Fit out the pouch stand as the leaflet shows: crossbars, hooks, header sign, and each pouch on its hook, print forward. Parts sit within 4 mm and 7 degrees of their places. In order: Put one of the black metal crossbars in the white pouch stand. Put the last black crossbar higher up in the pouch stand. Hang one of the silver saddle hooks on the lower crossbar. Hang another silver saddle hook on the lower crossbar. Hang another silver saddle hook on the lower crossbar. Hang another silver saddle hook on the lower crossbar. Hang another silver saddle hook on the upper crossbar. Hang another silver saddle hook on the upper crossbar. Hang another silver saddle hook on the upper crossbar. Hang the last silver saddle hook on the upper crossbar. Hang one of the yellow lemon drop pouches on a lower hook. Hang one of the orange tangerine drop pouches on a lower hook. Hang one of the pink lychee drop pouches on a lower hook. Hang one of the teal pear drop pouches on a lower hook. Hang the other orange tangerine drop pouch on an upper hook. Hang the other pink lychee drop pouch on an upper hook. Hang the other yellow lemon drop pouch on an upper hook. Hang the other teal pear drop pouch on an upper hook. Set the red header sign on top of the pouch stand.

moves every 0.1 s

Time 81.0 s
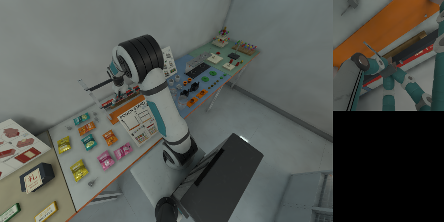C555 R418657396482596519435473571010t500485646i599468640m507510646r493510646l409470645e485541319

R490500512
R496499504
hold
Rm497485492r503487493
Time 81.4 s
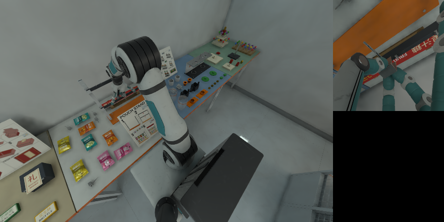C555 R415657399481596520435472570010t500485646i599468640m507510646r493510646l409470645e483542321

R501499500
Rt500516490m498486493r502488494
R500501501500500501500t500514492m499488494r500490495
R500503502500501501500t500512494m500490496r499492497
R500504502500502501500t500511494m501491496r499493497
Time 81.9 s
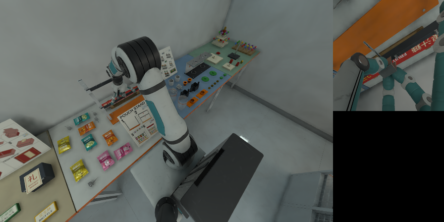C555 R415657400481596520435472570011t500485646i599468640m507510646r492510646l409470645e483543322

R500504502t500510494m502492497r498494498
R500504501
R500503502t500509495m501493498r498495499
R499502502
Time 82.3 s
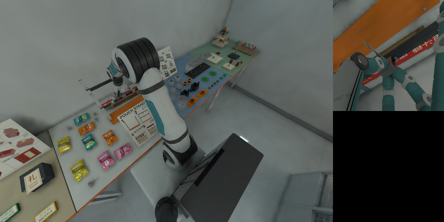C555 R414660401480596521436472571012t500484646i599468640m508510647r492511646l409470645e482544323

R499500503m501494498
R498499503
R498499503
R498499503
